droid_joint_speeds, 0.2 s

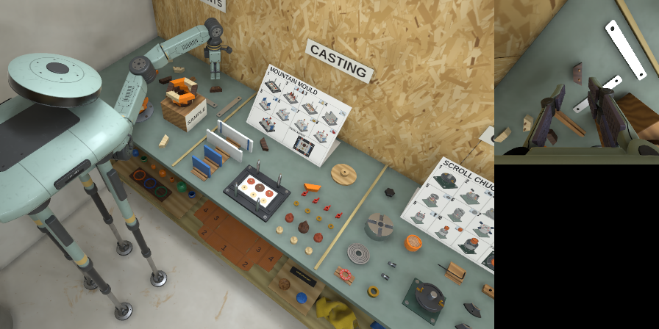R joints -33 106 82 56 81 105 16, 860 37 117, -1 0 -100, -67 -74 1, 40. Torso joints 605. Base. Camera -208 -934 1318, 49 33 -81, 62 -78 5

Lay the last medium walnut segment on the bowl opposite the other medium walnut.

[-0.10, -0.18, 0.09, 0.26, 0.09, -0.21, -0.10, 0.66, 0.000, 0.000, 0.000, 0.00]
